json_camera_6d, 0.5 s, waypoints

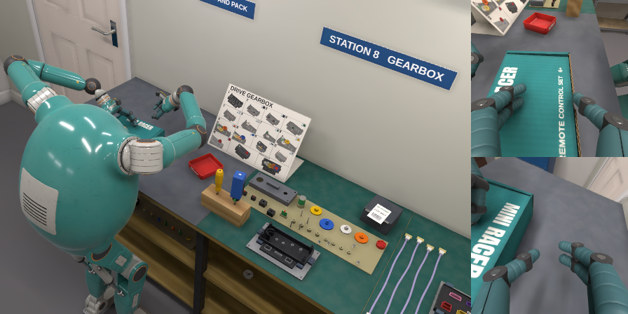R -378 -211 2033, -68 29 67, 25 -78 58, 29, tips 0 -24 146, 12 22 147, -12 22 147. L -482 -124 1911, 58 77 25, -47 57 -67, 73, tips 0 44 145, 12 -44 147, -12 -48 146. Base. Camera 1273, 9 -76 -64
{"right": {"position": [-0.378, -0.211, 2.033], "rotation": [-0.692, -0.559, -0.457, 0.245, -0.778, 0.579], "gripper": 0.029, "thumb": [0.000, -0.024, 0.146], "index": [0.012, 0.022, 0.147], "middle": [-0.012, 0.022, 0.147]}, "left": {"position": [-0.482, -0.124, 1.911], "rotation": [0.663, -0.273, -0.697, -0.470, 0.573, -0.672], "gripper": 0.073, "thumb": [0.000, 0.044, 0.145], "index": [0.012, -0.044, 0.147], "middle": [-0.012, -0.048, 0.146]}, "base": [0.000, 0.000, 0.000]}

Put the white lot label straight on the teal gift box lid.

{"right": {"position": [-0.342, -0.252, 1.981], "rotation": [-0.701, -0.552, -0.452, 0.253, -0.785, 0.565], "gripper": 0.029, "thumb": [0.000, -0.024, 0.146], "index": [0.012, 0.022, 0.147], "middle": [-0.012, 0.022, 0.147]}, "left": {"position": [-0.476, -0.163, 1.899], "rotation": [0.742, -0.314, -0.592, -0.377, 0.534, -0.756], "gripper": 0.053, "thumb": [0.000, 0.035, 0.145], "index": [0.012, -0.034, 0.147], "middle": [-0.012, -0.038, 0.146]}, "base": [0.000, 0.000, 0.000]}
